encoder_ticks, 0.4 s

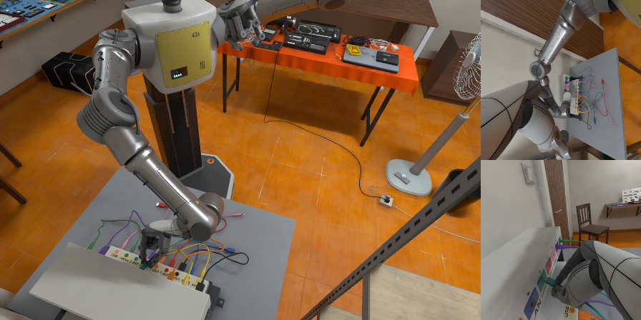R joints 92 44 -125 63 -92 96 17, 648 -452 166, 29 -62 -73, -87 -48 6, 0, tips 17 39 134, 17 61 135, 7 48 68, -11 46 60. L joints 100 62 -41 134 105 -73 -2, 446 31 567, 50 0 -86, 13 99 8, 16, tips 16 -28 122, 17 -74 124, 7 -47 80, -11 -44 71. Torso joints 770. Base. Camera 998 -435 923, -50 42 -76, 60 80 4
3094,2544,620,2763,1006,3145,2244,0,17,39,134,17,61,135,7,48,68,-11,46,60,3188,2750,1585,3573,3248,1217,2021,16,16,-28,122,17,-74,124,7,-47,80,-11,-44,71,770,0,0,2048

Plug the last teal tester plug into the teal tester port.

3123,2632,655,2841,1019,3083,2086,0,25,65,123,22,34,123,7,48,67,-11,45,60,3188,2750,1585,3572,3248,1217,2020,17,16,-27,122,17,-74,123,7,-47,81,-11,-44,70,770,0,0,2048
